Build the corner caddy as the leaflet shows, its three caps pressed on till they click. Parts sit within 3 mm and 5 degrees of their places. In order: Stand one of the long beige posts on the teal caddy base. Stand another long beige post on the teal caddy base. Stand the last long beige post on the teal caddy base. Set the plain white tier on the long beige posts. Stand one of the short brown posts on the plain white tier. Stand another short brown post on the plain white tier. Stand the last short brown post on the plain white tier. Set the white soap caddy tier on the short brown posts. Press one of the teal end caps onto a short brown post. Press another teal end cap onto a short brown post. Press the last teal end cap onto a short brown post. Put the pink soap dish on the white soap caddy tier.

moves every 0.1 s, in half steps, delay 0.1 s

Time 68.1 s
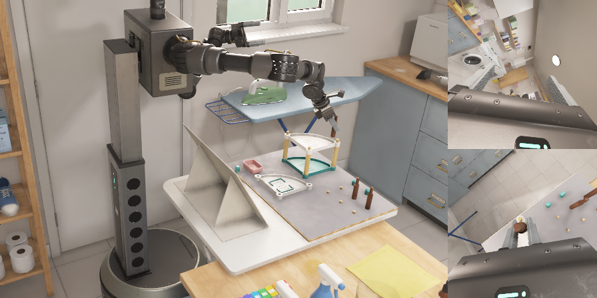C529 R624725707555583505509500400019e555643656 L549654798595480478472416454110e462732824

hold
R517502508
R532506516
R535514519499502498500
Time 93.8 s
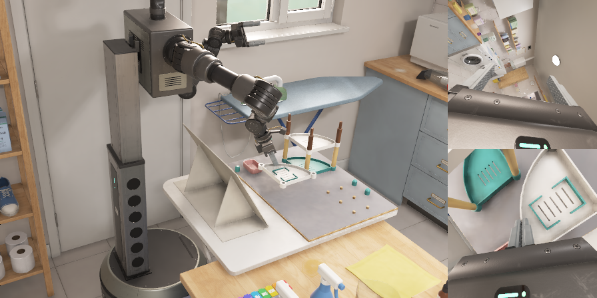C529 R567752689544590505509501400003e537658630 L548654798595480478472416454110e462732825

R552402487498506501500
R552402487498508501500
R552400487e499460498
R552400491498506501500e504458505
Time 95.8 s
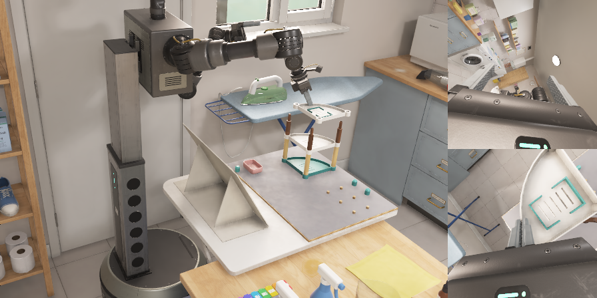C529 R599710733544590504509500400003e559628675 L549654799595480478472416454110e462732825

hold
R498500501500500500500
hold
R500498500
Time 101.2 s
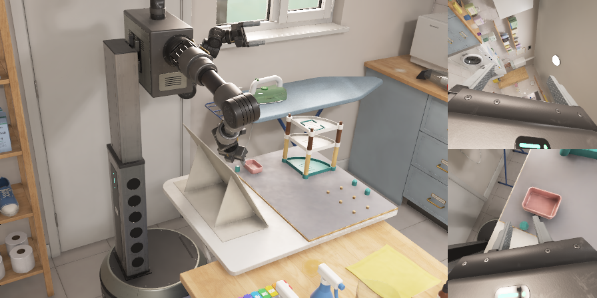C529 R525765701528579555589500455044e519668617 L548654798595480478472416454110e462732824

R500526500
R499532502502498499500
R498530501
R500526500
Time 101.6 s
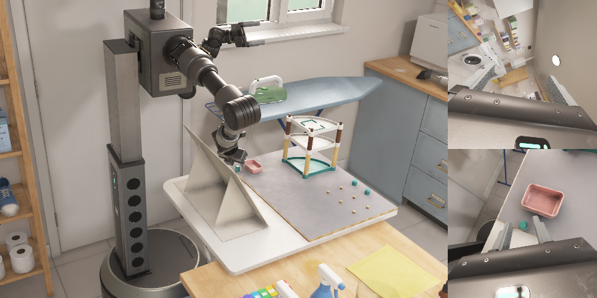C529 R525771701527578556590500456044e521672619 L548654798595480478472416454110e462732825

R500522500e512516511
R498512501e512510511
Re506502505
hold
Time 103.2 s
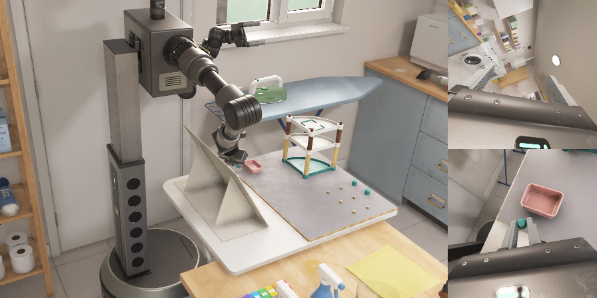C529 R527765701528578555589500454020e519665617 L548654798595480478472416454110e462732824

R579418498500512500500
R585420498500512500500
R587420498500512500500
R588420495500512500500
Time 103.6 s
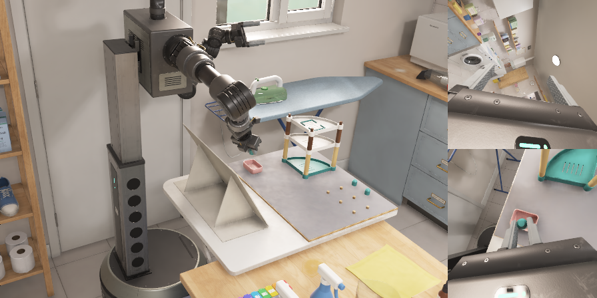C529 R543748701533578553585500448020e513655612 L548654798595480478472416454110e462732824

R588422495498512501500
R586422496498514501500
R589422497500514500500
R591426498500514500500
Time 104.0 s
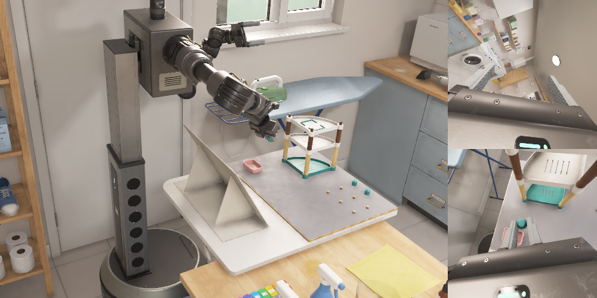C529 R561732700537578550580500440020e513652612 L548653798595480478472416454110e462732824

R595432504500514500500
R598440509500514500500
R604450514498516501500
R608460519498516501500
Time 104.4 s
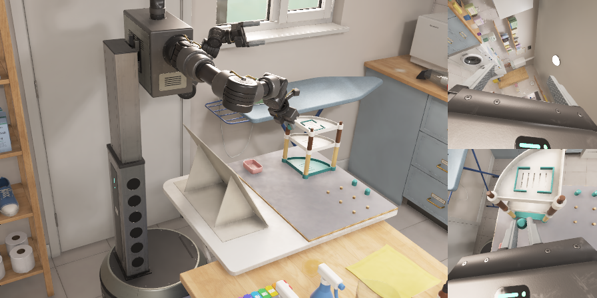C529 R581718701542578546574500432020e522653618 L548653798595480478472416453110e462732824

R611468522500516500500e573506552
R611474524499518498500
R609474524499518498500
R603476524499516498500
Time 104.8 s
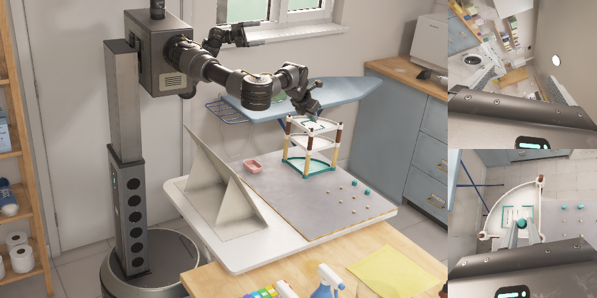C529 R606711706547579540564501423020e537655629 L548654798596480478472416453110e462732824

R595480520499514498500
R567498514498510499500
R538514510498506499500
R516516504
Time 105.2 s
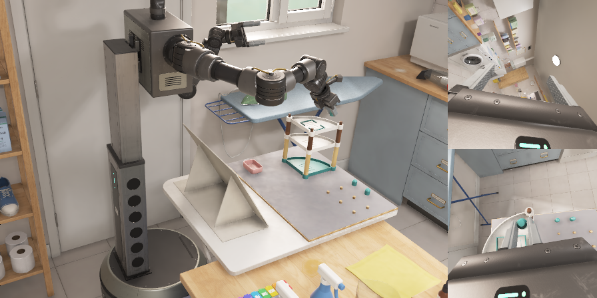C529 R621710710550579536558500419020e545655639 L549654799596480478472416454110e462732824

hold
hold
hold
hold
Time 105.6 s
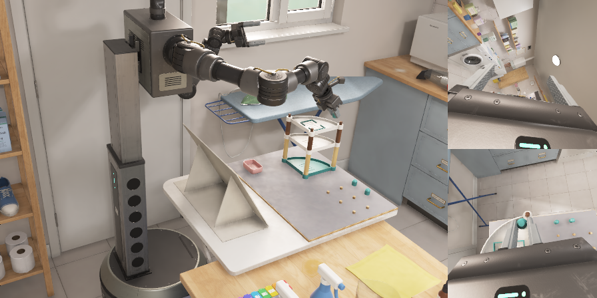C529 R622710710551579536558500418020e546656639 L548653798595480478472416453110e462732824

R513504502
R528506504502502501500
R535512506
R535516506
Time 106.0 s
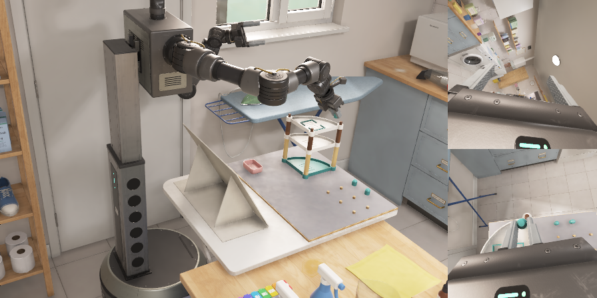C529 R626712711550579536557501418020e548656642 L548654798595480478472416453110e462732825

R523518506
R509518502
R500516500
R498514499
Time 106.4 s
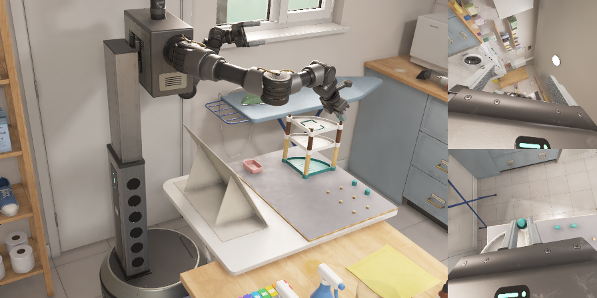C529 R629716711550579536557501418020e549658645 L548654798595480478472416454110e462732824

R500516500
R500520500
R501520502
R501520502
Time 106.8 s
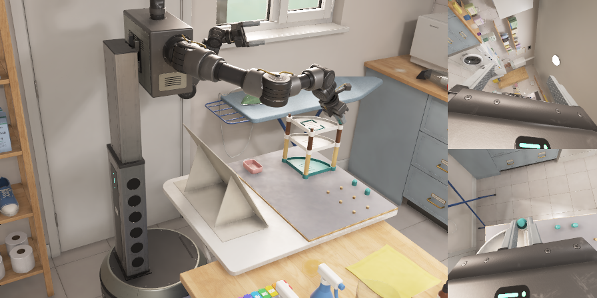C529 R630719711551578536557501418020e549660645 L548654798595480478472416454110e462732825

R500522500
R500528500
R502528499
R502526499
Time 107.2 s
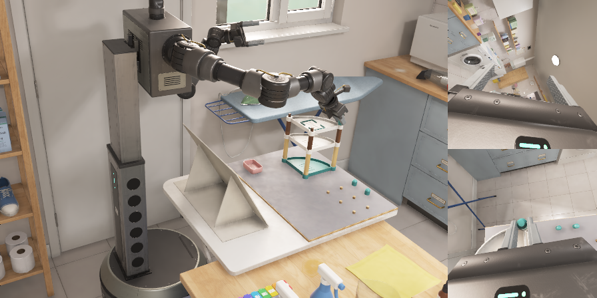C529 R629719712552577537557501418020e549660645 L547653798595480478471416454110e462732824

R501518498
R499508496
R499502496
R499496498
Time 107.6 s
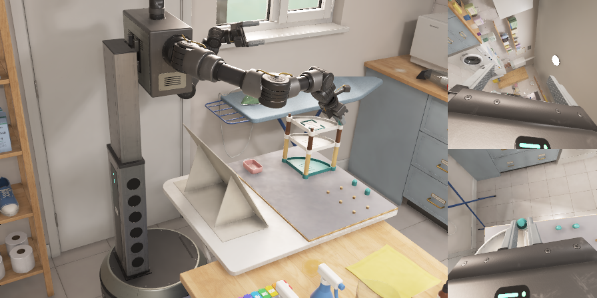C529 R629719711551578536557501418020e549660644 L548654798595480478472416454110e462732824

R498494501
R498494501
hold
hold
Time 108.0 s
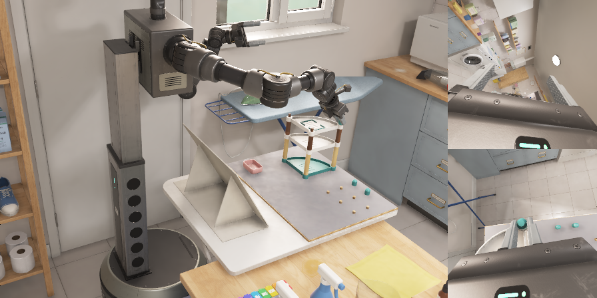C529 R629719711550579536557501418020e549660645 L548654798595480478472416453110e462732825

hold
hold
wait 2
R498496499
hold
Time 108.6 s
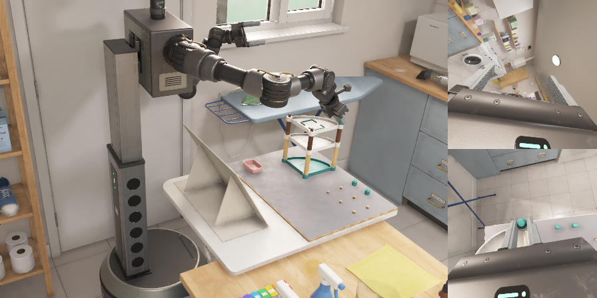C529 R629718711551578536557501418020e549659644 L548654798595480478472416454110e462732825

hold
hold
R501504502
R499506502500500500520
R498504501
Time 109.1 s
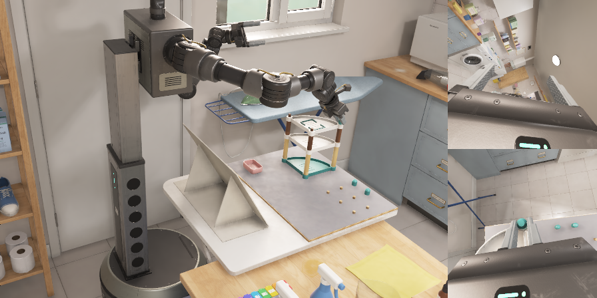C529 R629719711551578536557501418020e549660645 L548654798595480478472416454110e462732825

hold
hold
hold
hold
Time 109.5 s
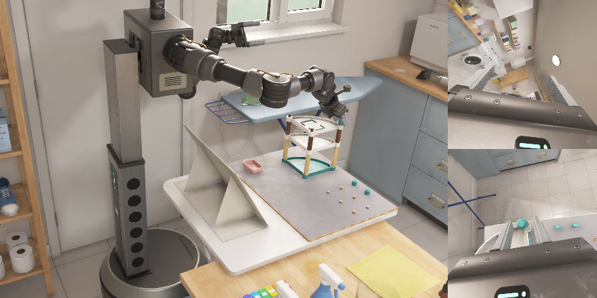C529 R629719711551578536557501418040e549660644 L548654798595480478472416454110e462732825

R500498500
R496484495
R496470485500502500504
R511464457499506502500
R530472433497512505500
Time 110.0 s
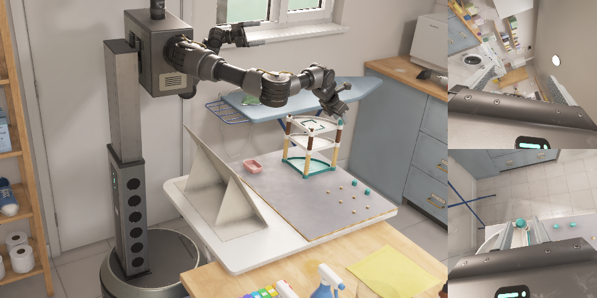C529 R629714707551579535556501417044e548658643 L548654798595480478472416454110e462732825

R547500420497518505500e506486505
R554536420495522506500
R547572434495522506500
R532596453496522507500
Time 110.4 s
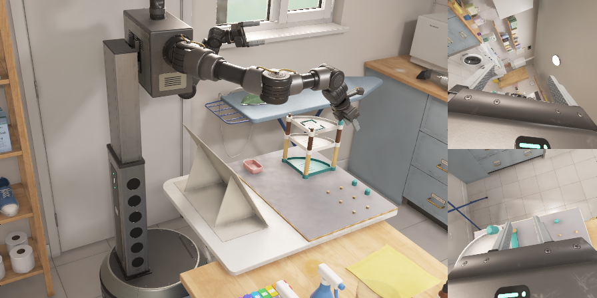C529 R639720692551582526544501410044e550658645 L548654798595480478472416453110e462732825

R522608467497522505500
R516612475497520505500
R512616478497520505500
R511614480497520505500
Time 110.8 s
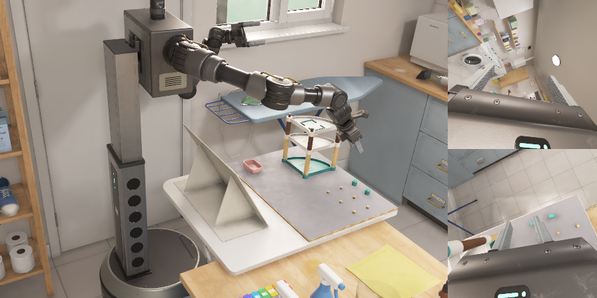C529 R644745685550585516529501404044e553667652 L548653798595480478472416453110e462732825

R511608482497518505500
R510600485497516505500
R507576490497512503500
R502552493496508501500
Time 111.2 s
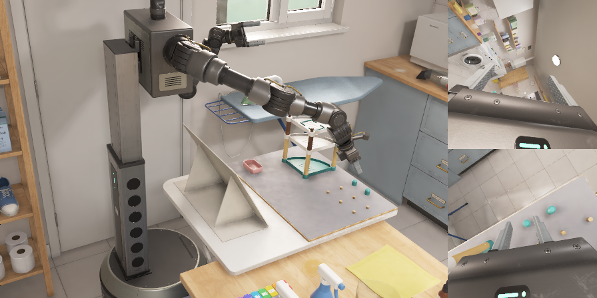C529 R646762682549587510520501402044e555677664 L549654798596480478472416453110e462732825

R499526496498506501500
hold
R500500500
hold
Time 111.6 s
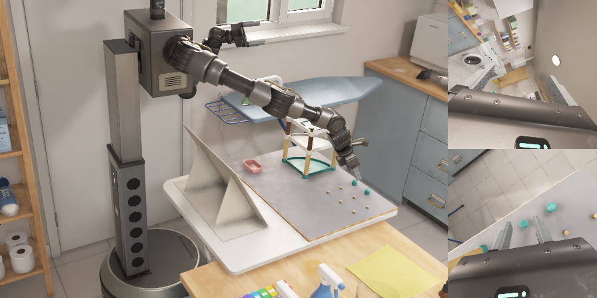C529 R646765682549587508517500401044e556680666 L548653798595480478472416453110e462732825

hold
hold
R500512500
R500526500
R498534501500498500500
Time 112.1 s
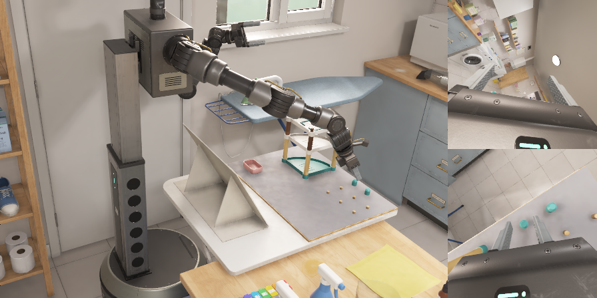C529 R646768682549587508517500401044e556681668 L548653798595480478472416453110e462732825

R501532502
R500526500
R498520501
R498512501
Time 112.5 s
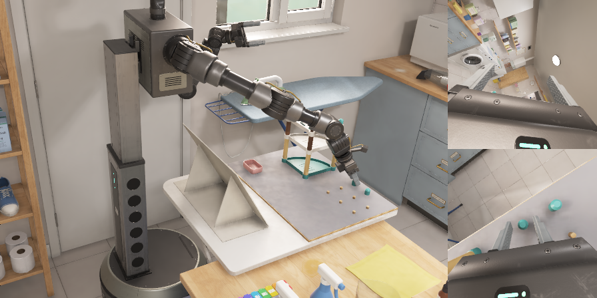C529 R646773682549587509518500402044e556685673 L549654798596480478472416453110e462732825

R500504500
hold
R500498500500500500460
R500498500500500500460
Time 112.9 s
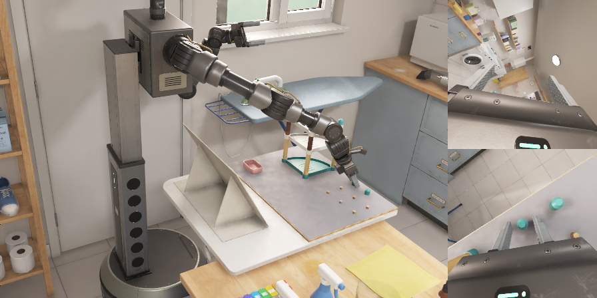C529 R646774682549587509518500402044e556686674 L548654798595480478472416454110e462732825

R500498500500500500460
R500500500500500500460
hold
hold
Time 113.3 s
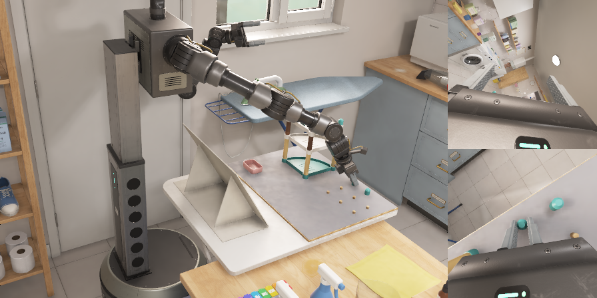C529 R646774682549587509518500402020e556686674 L548654798595480478472416454110e462732825

R500496500
R500482500
R500462500
R498438501
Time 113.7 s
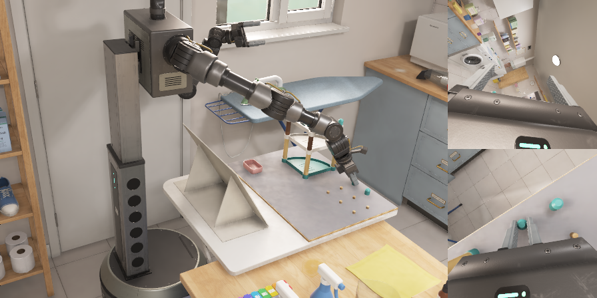C529 R646771682549587509518500402020e556683670 L549654798595480478472416454110e462732825

R498420501
R498410501
R500408500
R500408500
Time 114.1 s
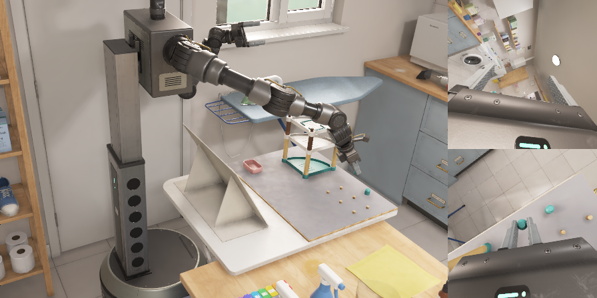C529 R646756682549587509518500402020e555673660 L548653798595480478472416453110e462732825

R501410502
R501408502
R500408500
R498408501500500500500
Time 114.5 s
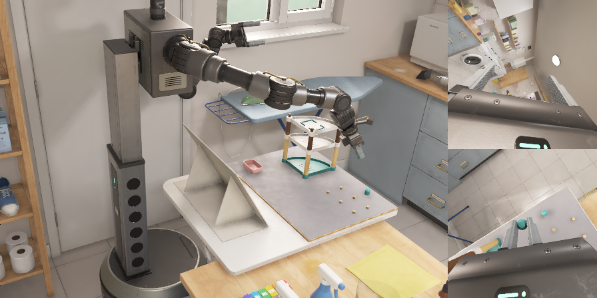C529 R646737682549587509518500402020e555663655 L548654798595480478472416454110e462732825

R498410501
R493412506
R481418514
R457434531500498500500
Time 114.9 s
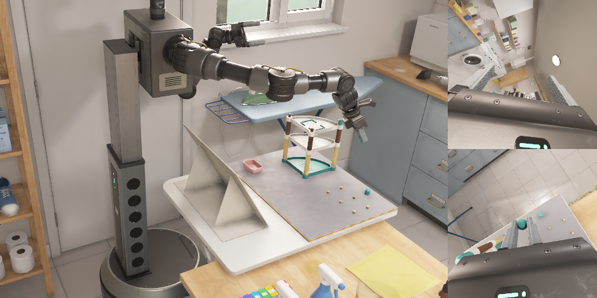C529 R644717683550586509518500402020e554655652 L549654798595480478472416454110e462732825

R432454547
R415474560500496500500e480486468
R408488564501496502500
R405496567501496502500
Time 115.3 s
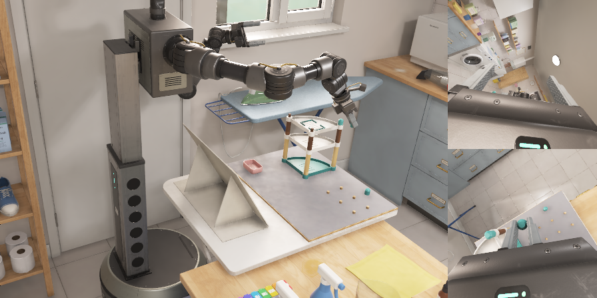C529 R631710692550586509519499402020e550652646 L548653798595480478472416453110e462732825

R406498569501496502500e496488493
R406498569501496502500e501468502
R406496569501496502500e505460509
R404498570501496502500e510454520
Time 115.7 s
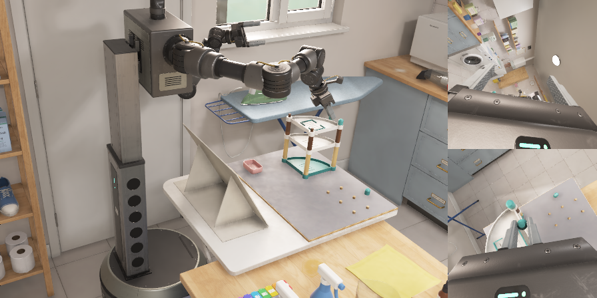C529 R612709705550586511522500402020e550647645 L549654798595480478472416454110e462732824

R404500570501496502500e516448533
R408506564501496502500e519446542
R418510561e520444548
R436514546e518452547
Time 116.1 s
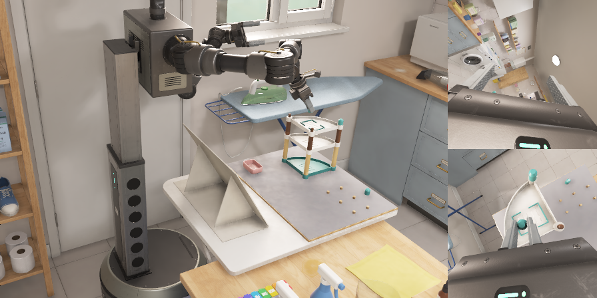C529 R593709718550586512524500403020e553637652 L548653798595480478472416454110e462732824

R456514529499498502500e513466538
R479508514e506480519
hold
R498500501
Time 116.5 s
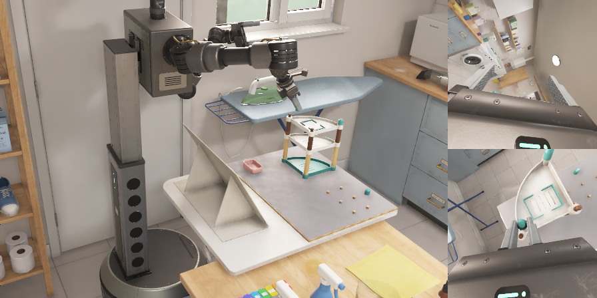C529 R585711723549586512525500403020e554632658 L548654799595480478472416454110e462732825

hold
hold
R487502504
R473506506e504488513
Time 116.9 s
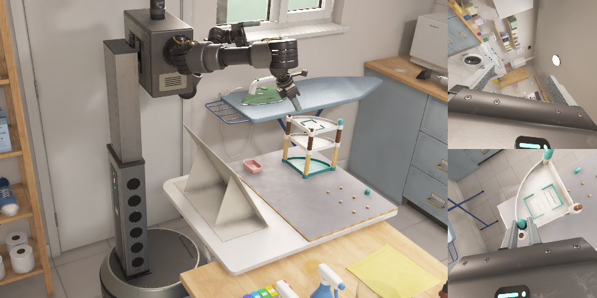C529 R585711723549586512525500403020e555632658 L548653798595480478472416453110e462732825

R465510508501500502500e504478522
R467512508e505482524
R476516505
R488520503
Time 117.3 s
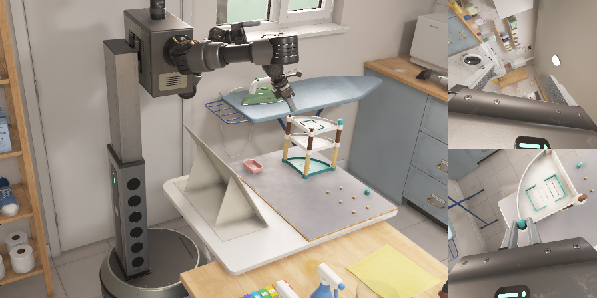C529 R578713725548587512525500403020e556629662 L548654798595480478472416454110e462732824

R498518501
R502516499
R500516500
R498518501
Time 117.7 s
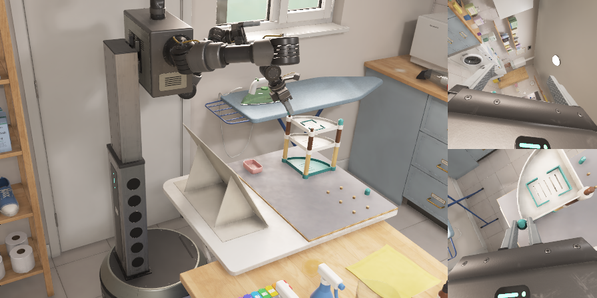C529 R578717725548587513525500403020e556631663 L549654798595480478472416453110e462732824

R500520500
R502520499
R500522500
R502528499
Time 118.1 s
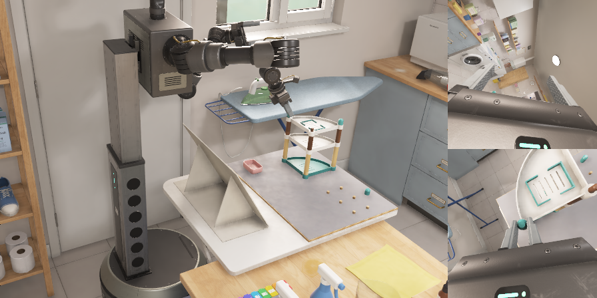C529 R578719725549586513525500403020e557633663 L548653798595480478471416454110e462732824

hold
R503524497
R501516496
R501506496
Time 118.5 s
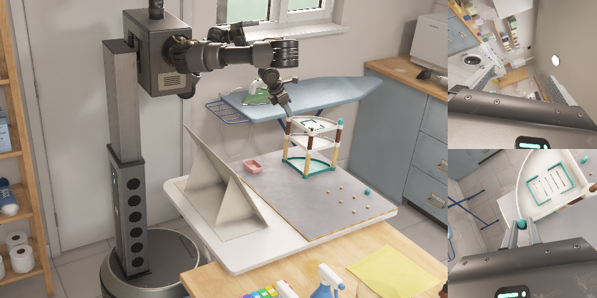C529 R578719726550586513525500403020e557634663 L547653799595480478471416454110e462732824

R501500496
R499494498
R498492499
hold
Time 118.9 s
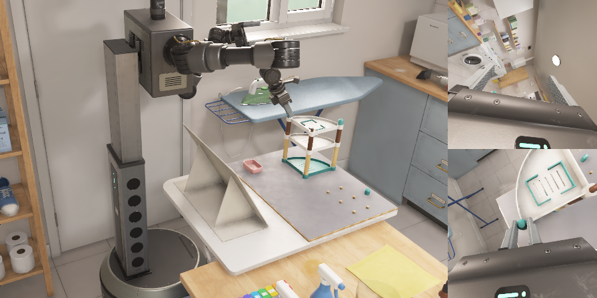C529 R578719725548587513525500403020e557633662 L549654798596480478472416453110e462732825

hold
hold
hold
R500504500
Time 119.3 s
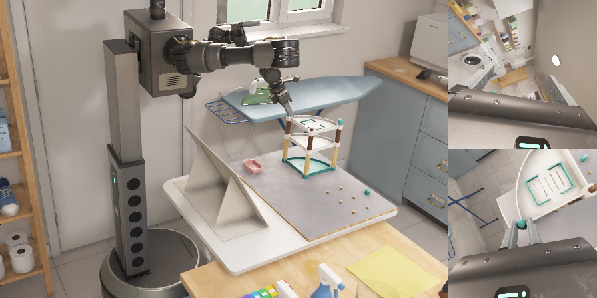C529 R578718725548587513525500403020e557633662 L548653798595480478472416454110e462732825

R498506501500500500520
R498506501
hold
hold
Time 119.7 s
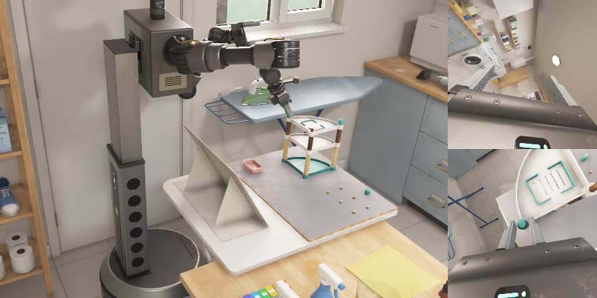C529 R578720725548587513525500403040e557633663 L548653798595480478472416454110e462732825

hold
hold
R500496500
R499482498
R502464491500500500504
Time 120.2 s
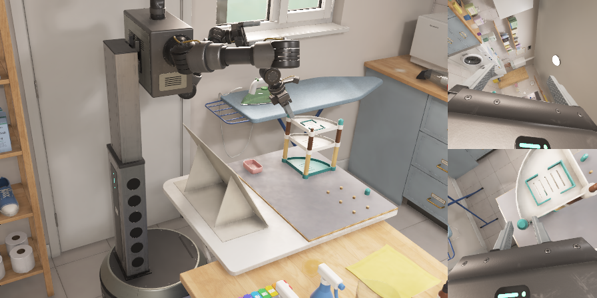C529 R578718725548587513525500403040e557633662 L549654798595480478472416454110e462732824

R513444480499502498500
R527436465e470470453
R554448449501502496500e462488434
R575472435501504496500
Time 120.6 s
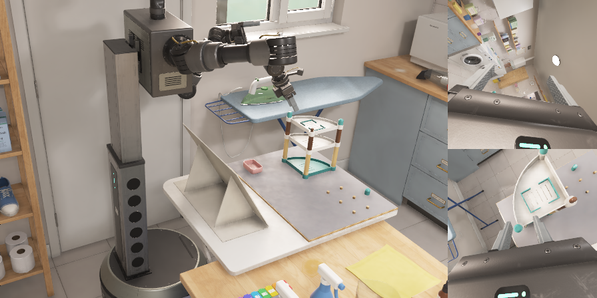C529 R584707719550586512524500403044e551628653 L548653799595480478472416454110e462732824

R589490426500504494500
R591496428502504493500
R593498427502504493500
R591498428502504493500
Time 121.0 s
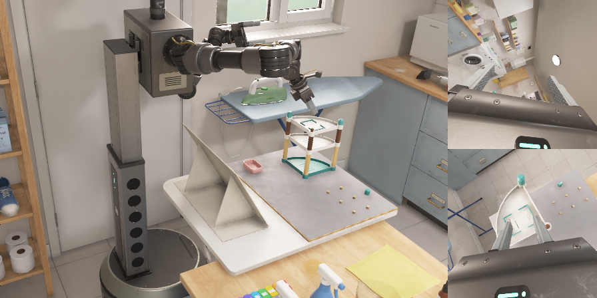C529 R602705704553584512521500402044e544635640 L549654798595480478472416453110e462732824

R589502428500506492500e485518477
R590510430500506492500e489516484
R591526432502504491500e495518491
R583546434502504491500
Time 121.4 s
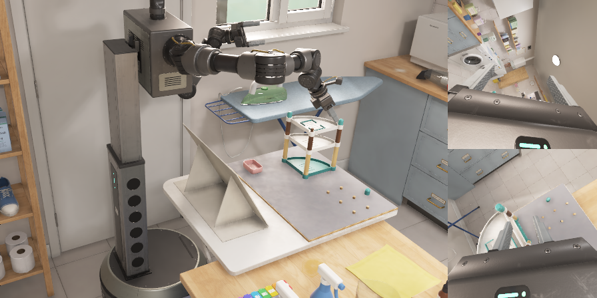C529 R621708689557581511518500402044e542639636 L548653798595480478472416453110e462732825

R574564441502506491500
R565582450500506492500
R555592459500504492500
R546598466502504491500
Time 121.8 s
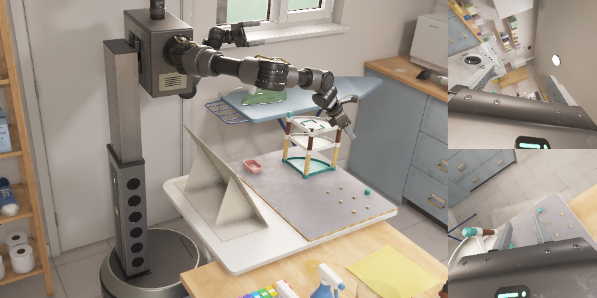C529 R635723678561579509515500401044e545646639 L548653798596480478472416453110e462732825

R543600469502504491500
R542604467500504492500
R543604469500504492500
R542604467502504491500
